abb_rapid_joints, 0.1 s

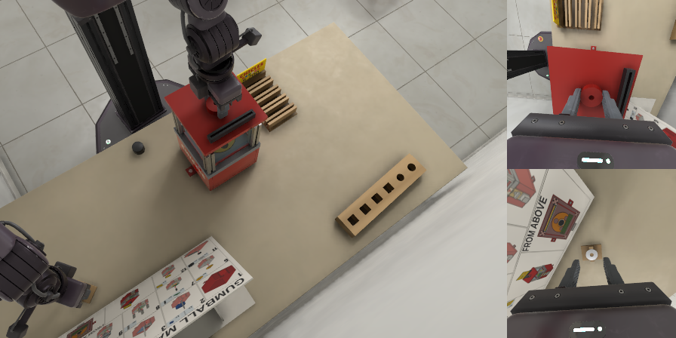R joints 93 56 -124 70 -60 12 -15, 514 -456 868, 0 0 -100, -85 -53 0, 44. L joints 122 12 -113 103 -67 27 -94, 434 3 1074, 0 0 -100, 100 -8 0, 39. Torso joints 789. Base. Camera 767 -237 1783, -23 27 -93, 64 77 7
T_ROB_R: MoveAbsJ [92.9,55.7,-124.4,69.9,-59.8,11.8,-14.9], vmax, fine, tool0;
T_ROB_R: g_MoveTo 44.3;
T_ROB_L: MoveAbsJ [122.1,11.6,-113.4,102.7,-67.2,27.0,-94.3], vmax, fine, tool0;
T_ROB_L: g_MoveTo 39.4;
Set_torso [789.2];
Set_base [0.0,0.0,0.0];

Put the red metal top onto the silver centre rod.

T_ROB_R: MoveAbsJ [92.9,55.8,-124.3,70.1,-59.8,11.7,-14.8], vmax, fine, tool0;
T_ROB_L: MoveAbsJ [121.8,11.7,-113.4,103.1,-67.1,26.5,-94.0], vmax, fine, tool0;
T_ROB_L: g_MoveTo 0.0;
